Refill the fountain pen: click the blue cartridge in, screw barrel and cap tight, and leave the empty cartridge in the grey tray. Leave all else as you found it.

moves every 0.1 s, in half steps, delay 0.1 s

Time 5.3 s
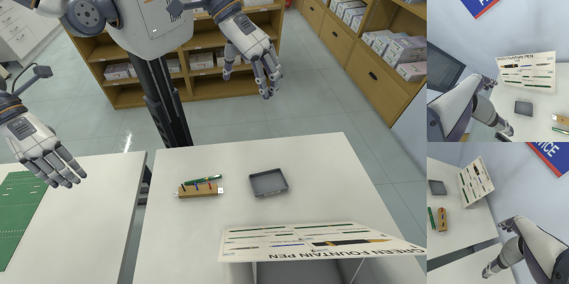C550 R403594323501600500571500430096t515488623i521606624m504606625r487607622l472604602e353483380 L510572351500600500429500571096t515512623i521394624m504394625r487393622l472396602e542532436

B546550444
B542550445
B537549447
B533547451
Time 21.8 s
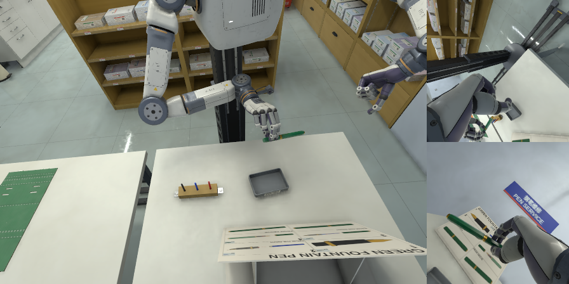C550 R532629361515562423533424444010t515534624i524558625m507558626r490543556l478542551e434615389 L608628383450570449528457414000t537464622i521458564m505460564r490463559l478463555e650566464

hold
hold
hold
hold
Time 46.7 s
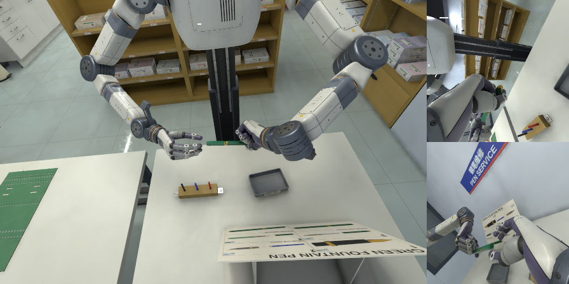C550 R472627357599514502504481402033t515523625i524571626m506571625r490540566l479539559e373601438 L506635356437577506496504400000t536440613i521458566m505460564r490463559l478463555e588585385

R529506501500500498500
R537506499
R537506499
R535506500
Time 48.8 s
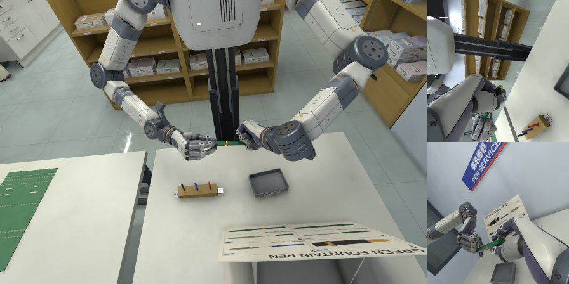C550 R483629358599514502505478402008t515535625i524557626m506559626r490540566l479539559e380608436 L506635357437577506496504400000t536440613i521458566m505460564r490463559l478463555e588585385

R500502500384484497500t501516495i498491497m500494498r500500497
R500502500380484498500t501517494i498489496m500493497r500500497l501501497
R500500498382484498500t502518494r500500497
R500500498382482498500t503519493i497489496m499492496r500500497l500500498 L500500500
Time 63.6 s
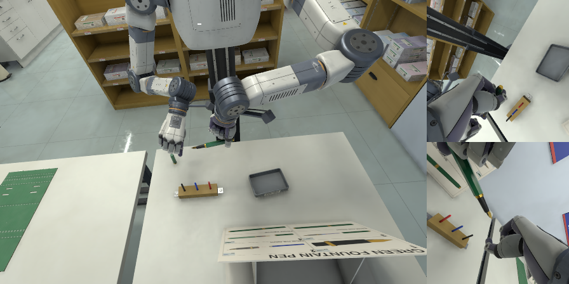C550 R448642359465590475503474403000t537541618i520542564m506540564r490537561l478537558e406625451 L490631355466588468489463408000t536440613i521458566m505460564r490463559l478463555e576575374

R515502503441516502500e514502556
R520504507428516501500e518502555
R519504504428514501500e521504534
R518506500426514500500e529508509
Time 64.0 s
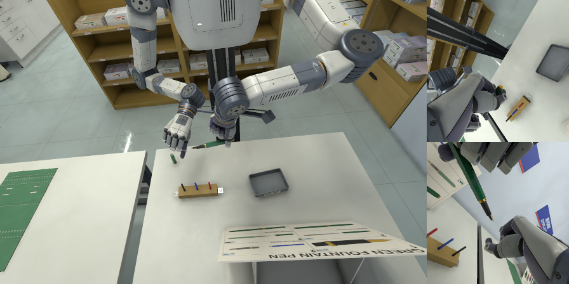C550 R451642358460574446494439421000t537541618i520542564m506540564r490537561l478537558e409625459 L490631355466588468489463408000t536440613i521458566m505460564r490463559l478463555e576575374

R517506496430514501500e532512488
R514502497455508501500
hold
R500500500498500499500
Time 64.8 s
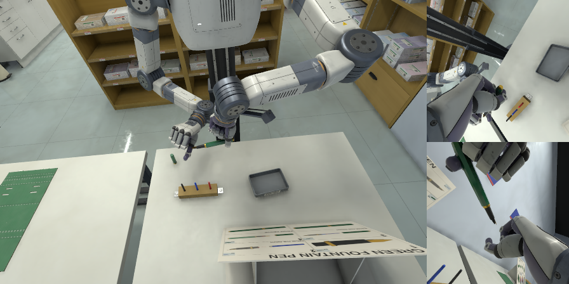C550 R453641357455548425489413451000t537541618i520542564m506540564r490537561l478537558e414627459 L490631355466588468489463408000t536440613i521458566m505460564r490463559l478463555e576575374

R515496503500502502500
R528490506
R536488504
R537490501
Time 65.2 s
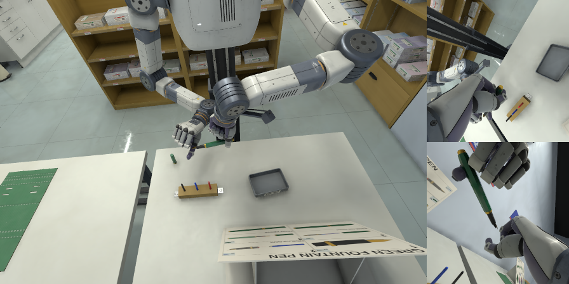C550 R457640357454548425489413451000t537541618i520542564m506540564r490537561l478537558e417628459 L490631355466589468489463408000t536440613i521458566m505460564r490463559l478463555e576575374

R537494499
R537494499
R535492500
R533492500
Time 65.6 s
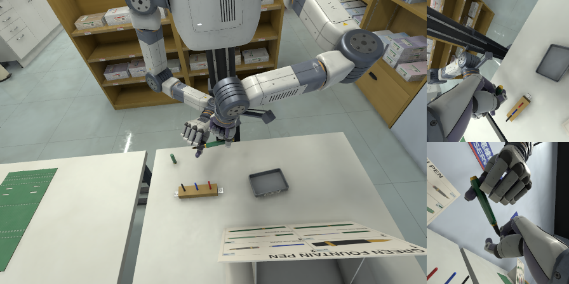C550 R465638357454548425489413451000t537541618i520542564m506540564r490537561l478537558e423629458 L490631355466589468489463408000t536440613i521458566m505460564r490463559l478463555e576575374

R520496499
hold
R500500500
hold
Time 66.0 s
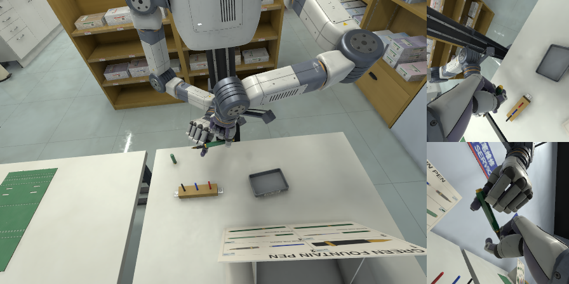C550 R469638357454548425489413451000t537541618i520542564m506540564r490537561l478537558e427630457 L490631355466588468489463408000t536440613i521458566m505460564r490463559l478463555e576575374

hold
hold
R500500502
R499500502
R499500502
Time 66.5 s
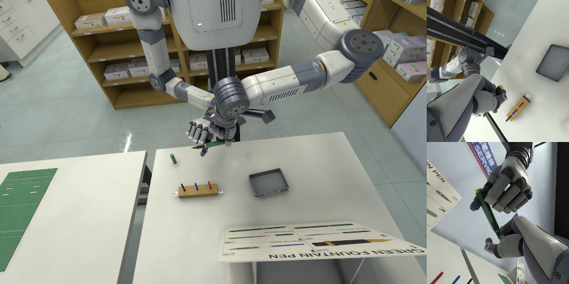C550 R469638357454548425489413451000t537541618i520542564m506540564r490537561l478537558e427630457 L490631355466588468489463408000t536440613i521458566m505460564r490463559l478463555e576575374

hold
hold
Rt497524484r500501498l500500497
Rt497521486
Rt498518487l500500498
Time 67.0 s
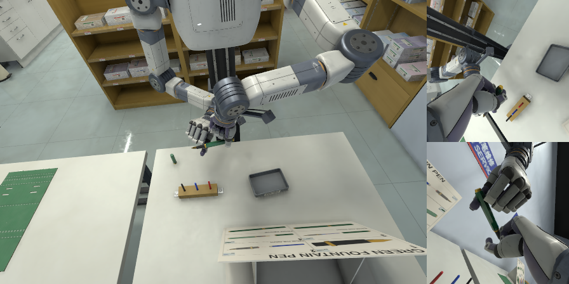C550 R469638358454548425489413451000t537547615i520542564m506540564r490537560l478537557e427630457 L490631355466588468489463408000t536440613i521458566m505460564r490463559l478463555e576575374

Rl500500499
Rt499506494
Rt499506495
Rt499507494
Rt499508493
Rt499508492
Rt499509492 Lt498491487i500500498
Rt498510491i501500499 Lt499493488
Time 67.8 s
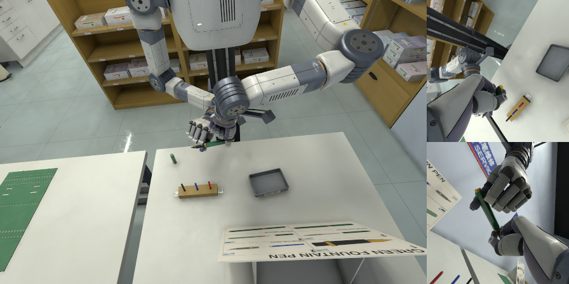C550 R469638358454548425489413451000t535560606i520542564m506540564r490538559l478537555e427630457 L490631355466588468489463408000t536440613i521458566m505460564r490463559l478463555e576575374

Rt498510490 Lt498493488i499500497
Rt498511489 Lt498493489
Rt498512488 Lt497492489
Rt497512487 Lt497492489
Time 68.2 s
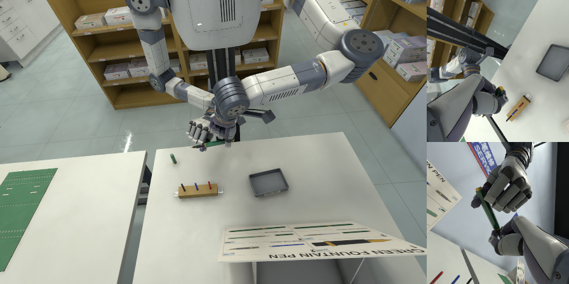C550 R469638358454548425489413451000t536561606i522542563m506540564r490538559l478537555e427630457 L490631355466588468489463408000t536443609i520458562m505460564r490463559l478463555e576575374

Rt497513487i499500500 Lt497490488i500501501
Rt497513486 Lt497488486i500501502
Rt497514485 Lt496486485
Rt496514484i499499501 Lt496485484i500501503
Lt496484483
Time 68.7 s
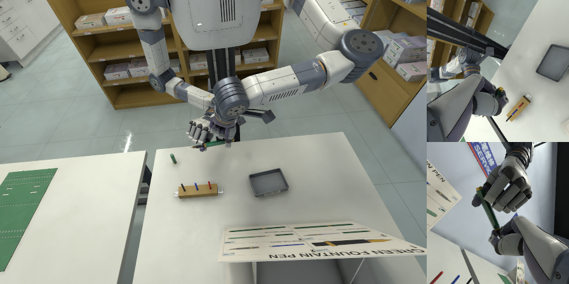C550 R469638358454548425489413451000t536562605i521542563m506540564r490538559l478537555e427630457 L490631355466588468489463408000t536445607i520458561m505460564r490463559l478463555e576575374

Rt496515483 Lt496483483
Rt495515482i499500500 Lt495482482i501500504
Rt495516481 Lt495481481
Lt495480479i500500504
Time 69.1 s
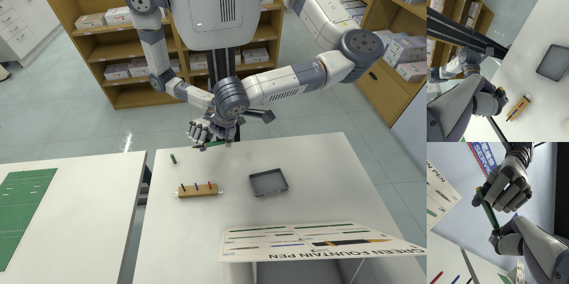C550 R469638358454548425489413451000t536562605i521542564m506540564r490538559l478537555e427630457 L490631355466588468489463408000t536444607i521458562m505460564r490463559l478463555e576575374

Rt495516480 Lt495480478i500500505
Rt495517479 Lt495479477
Rt495517478 Lt494478476
hold
Rt494518477i499500499 L498500500502500500500t494477474i499500505
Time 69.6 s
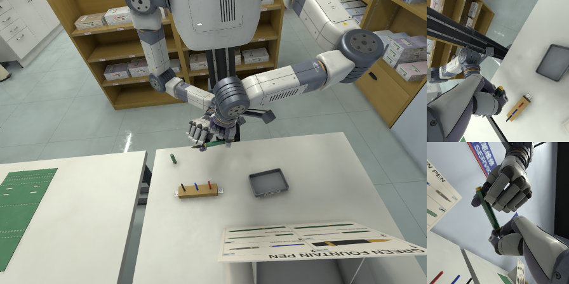C550 R468638358454548425489413451000t536562605i521542564m506540564r490538559l478537555e427630457 L490631355466588468489463408000t536443608i521458562m505460564r490463559l478463555e576575374

R502500500494502501500t494518476 L500502498514496499500
R502500500490502500500t494518475 L500502498520494499500t494478473
Rt494518474 L500502498515496501500
Rt494519474 Li500501505
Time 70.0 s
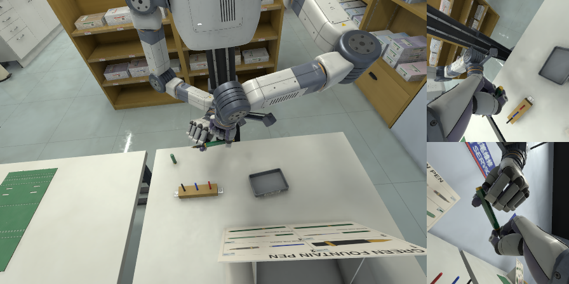C550 R469638358453545424489412454000t536562605i521542564m506540564r490538559l478537555e427630456 L490631355467591475491470405000t536443608i520458562m505460564r490463559l478463555e575576374

Lt493478473
R500500502
R500500500498500500500i499499498 L500500500504498499500
R500502498492502500500 L500502498518496500500i500502506
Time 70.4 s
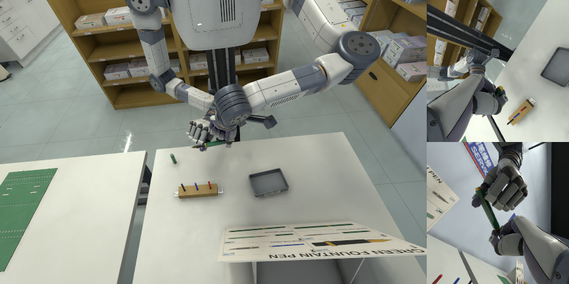C550 R469638358453544424489411455000t536562605i521543564m506540564r490538559l478537555e427630456 L490631355466591476492472404000t536443608i521458562m505460564r490463559l478463555e575576374

R500502498485504499500 L500502498531494501500
R500502498484504500500t493519474i499498498 L500502498537492499500
R501500498484504500500 L501502498537492499500i499501505
R501500498484504500500i499498497 L502502500537492499500
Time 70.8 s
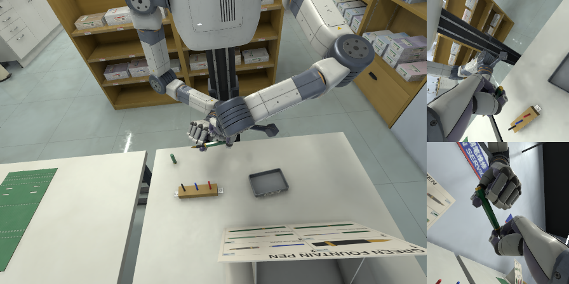C550 R468638357452538421488408463000t535562605i521543565m506540564r490538559l478537555e428630454 L490632356467594492495490401000t536443608i521458563m505460564r490463559l478463555e571578373

R500502498482504500500t494519475 L500504500537492501500
R500502498482504502500 L500504500539492501500
R500502498482504502500i499498496 L500504500539492499500
R500502498484504500500 L500502500537492499500
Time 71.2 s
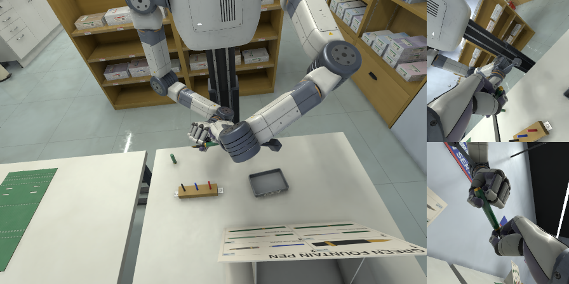C550 R469637357450528418488404475000t535561605i521542564m506540564r490538559l478537555e430631451 L490632357466593516501518402000t536443608i520458563m505460564r490463559l478463555e565581373

R500500498485504499500 L500502500531494501500t493478473
Rt494519476 L502502500518496500500i500501505e481500496
hold
R500500500
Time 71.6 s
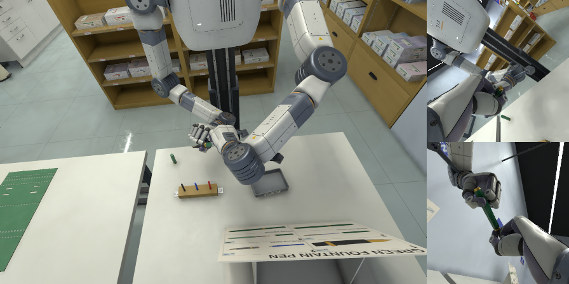C550 R468637356448520417487402485000t535561605i521542563m506540564r490538559l478537555e432631448 L490632357465587535505539408000t536443608i520459563m505460564r490463559l478463555e559583373

L500500502500500500500t492478473
Ri498499498 L500500500
Lt497497499i500500501
Lt502536514
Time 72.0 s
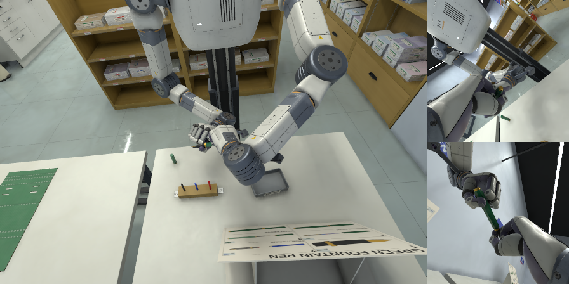C550 R469637356448520417487402485000t535561606i521541563m506540564r490538559l478537555e432631448 L490633357466587535505539408000t535443608i520459563m505460564r490463559l478463555e558583373

Rt495519477 Lt502539515
Ri499500499 Lt502541511
Lt501510503
Lt500490500
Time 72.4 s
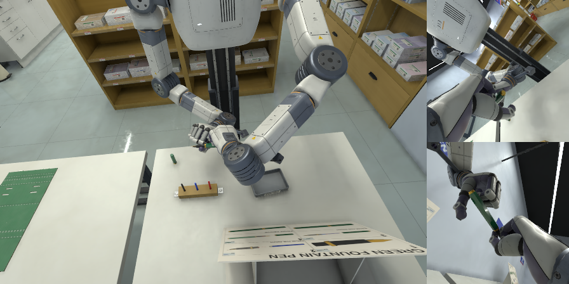C550 R468637356448520417487402485000t534561606i520541562m506540564r490538559l478537555e432631448 L490632357466587535505539408009t537484624i520459564m505460564r490463559l478463555e558583373

Lt500482499
Ri500501500 Lt500485498
hold
Ri500500501 Lt499495499
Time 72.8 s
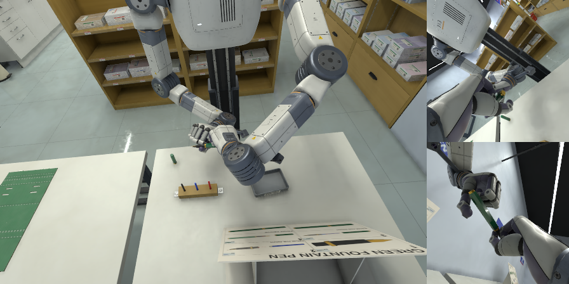C550 R468637356448520417487402485000t534561606i520542562m506540564r490538559l478537555e432631448 L490632357466587535506539408000t538467622i520459564m505460564r490463559l478463555e558583373

hold
Lt500498499
Rt496519476
hold
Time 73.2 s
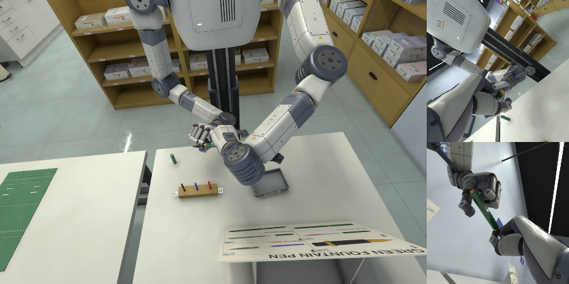C550 R468637356448520417487402485000t534561606i521542563m506540564r490538559l478537555e432631448 L490632357466587535506539408000t537463621i520459564m505460564r490463559l478463555e558583373

Lt500499499
hold
L499500502
hold
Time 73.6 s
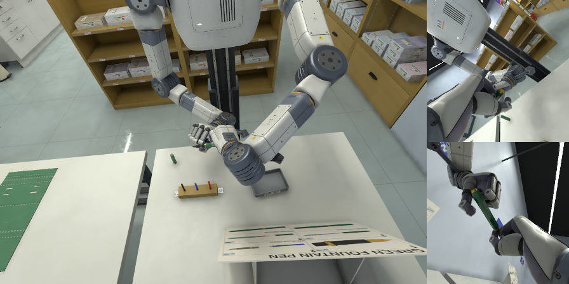C550 R468637356448520417487402485000t535562606i521542563m506540564r490538559l478537555e432631448 L490632357466587535506539408000t537462620i520459564m505460564r490463559l478463555e558583373

hold
Ri500500501
hold
L512496499
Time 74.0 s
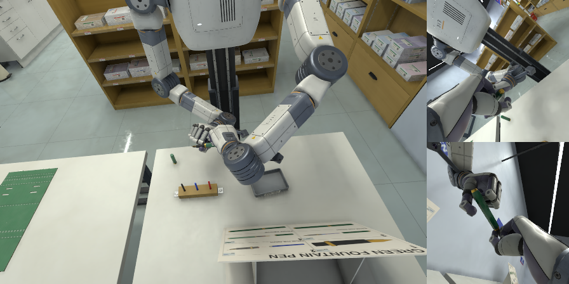C550 R468637356448520417487402485000t535562606i521542564m506540564r490538559l478537555e432631448 L490632357466587535506539408000t537461620i520459564m505460564r490463559l478463555e559583373

Rt495519476 L526490498
L541488498
Ri499500500 L549488500e547478499
L556488501e551474500
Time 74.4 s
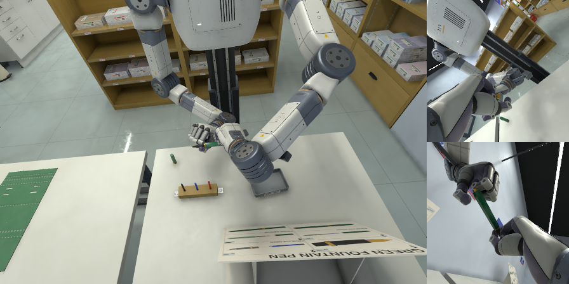C550 R468637356448520417487402485000t535562606i521542564m506540564r490538559l478537555e432631448 L496631357466587534506539408000t537461620i520459564m505460564r490463559l478463555e563582373

L559486498
L568486500
Rt496519475i499500499 L578484500
L562488499
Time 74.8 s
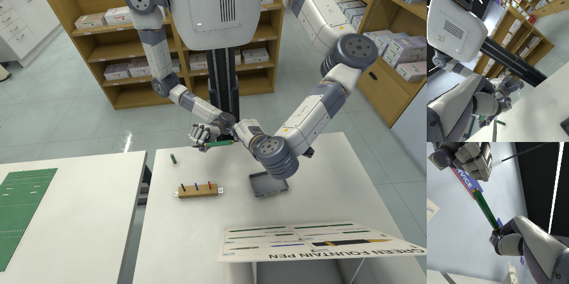C550 R468637356448520417487402485000t535562606i521542564m506540564r490538559l478537555e432631448 L509628357466587534506538408000t537461620i520459564m505460564r490463559l478463555e574578374

L531494501
hold
hold
hold
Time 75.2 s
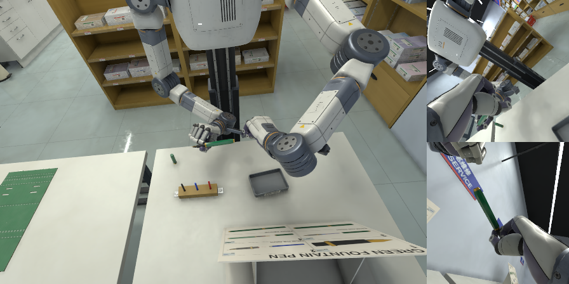C550 R469637356448520417487402485000t536562606i521542564m506540564r490538559l478537555e432631448 L516627357465587534506538408000t537461620i520459564m505460564r490463559l478463555e581577376

Rt494519475
hold
Li500501501
Lt498506503i500505517m500501507
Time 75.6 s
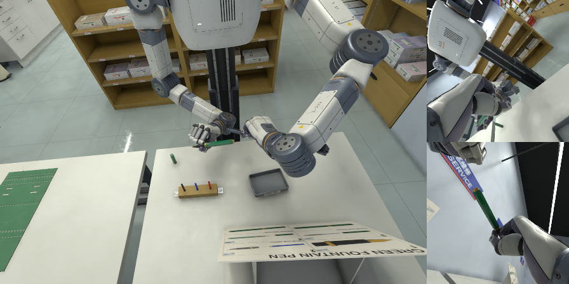C550 R469637356448520417487402485000t535562606i521542564m506540564r490538559l478537555e432631448 L516627357466587535506539408000t537461620i520459564m505460564r490463559l478463555e580577376

Lt492521506i500495545m500496531r500500501l500500501
Ri499499499 Lt485536506i502461559m500473554r500500502l501500501
Lt484537502i503436542m501440551r500499504l501499503
Lt488530497i503446515r500499504
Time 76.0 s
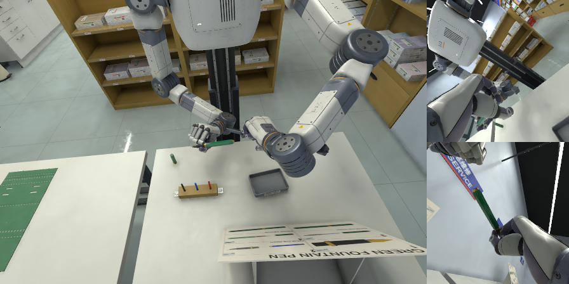C550 R468637356448520417487402485000t535562606i521542564m506540564r490538559l478537555e432631448 L515627357466587535506539408030t526489628i521440622m505448609r490463560l478463556e580577376

Lt492518496i502469498
Li501488497m500482499l501499501
Lr500499501l500499501
Lr500499501
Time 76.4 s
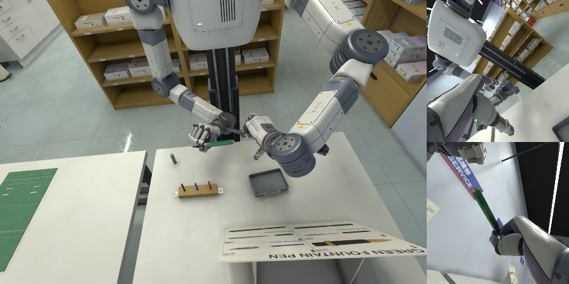C550 R468637356448520417487402485000t535562606i521542564m506540564r490538559l478537555e432631448 L516627357466587535505539408096t516512623i524396625m506398626r490462564l479461558e580577376

L500498500494502508500t499492501i500509501m500510500r500498502l500500501
L505494503476512535500t499483501i500514501m500513500
L510494506456520558500i500513500m500512500
L510496508444524567500t500488500i500511500m500512500
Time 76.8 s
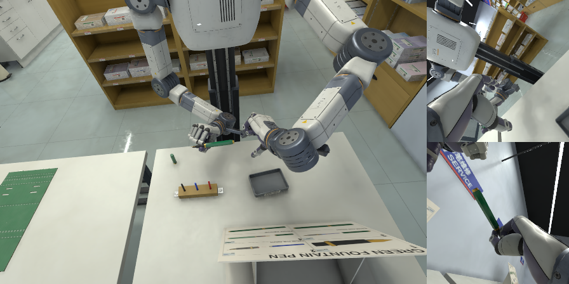C550 R468637356448520417487402485000t535562606i521542564m506540564r490538559l478537555e432631448 L515626357454584527495528404080t515500624i524406626m506405625r490460566l479461559e583577378

L506498509440524566500t500486500i500512500m500512500
L501500506437524563500t500485500i500512500m500512500
L499502504434526557500t500487500i500512500m500512500
L495504503430528550500t500490500i500512500m500512500
